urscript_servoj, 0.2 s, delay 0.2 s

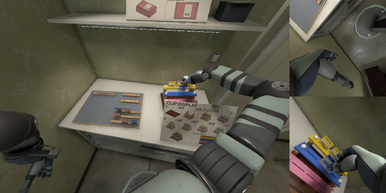R joints 159 71 9 92 42 9 -52, 503 -549 229, 8 -3 -100, 90 -44 9, 0, tips 12 33 104, 19 45 105, 5 43 105, -8 36 47. L joints 162 23 40 133 70 -51 -32, 265 248 337, -71 44 -55, -62 0 79, 81, tips 13 10 103, 18 -89 104, 3 -90 105, -11 -90 102. Torso joints 824. Base. Head -26 47. Camera 125 -37 717, 61 -29 -73, -43 -90 0
servoj([2.7702, 1.2478, 0.1571, 1.6086, 0.7354, 0.1532, -0.9152]) # right
rq_move(255) # right
set_thumb([0.012, 0.033, 0.104]) # right
set_index([0.019, 0.045, 0.105]) # right
set_middle([0.005, 0.043, 0.105]) # right
set_ring([-0.008, 0.036, 0.047]) # right
servoj([2.8279, 0.4069, 0.7068, 2.3245, 1.2237, -0.8872, -0.5548]) # left
rq_move(0) # left
set_thumb([0.013, 0.010, 0.103]) # left
set_index([0.018, -0.089, 0.104]) # left
set_middle([0.003, -0.090, 0.105]) # left
set_ring([-0.011, -0.090, 0.102]) # left
set_torso([0.824])
set_base([0.000, 0.000, 0.0000])
set_head([-0.4492, 0.8212])

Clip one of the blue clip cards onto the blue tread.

servoj([2.5995, 1.2443, 0.1484, 1.2546, 0.5588, -0.1114, -1.0949]) # right
set_thumb([0.013, 0.041, 0.102]) # right
set_index([0.019, 0.042, 0.104]) # right
set_middle([0.005, 0.040, 0.103]) # right
set_ring([-0.008, 0.035, 0.047]) # right
servoj([2.8280, 0.4071, 0.7059, 2.3242, 1.2242, -0.8865, -0.5563]) # left
set_base([0.000, 0.000, 0.0003])
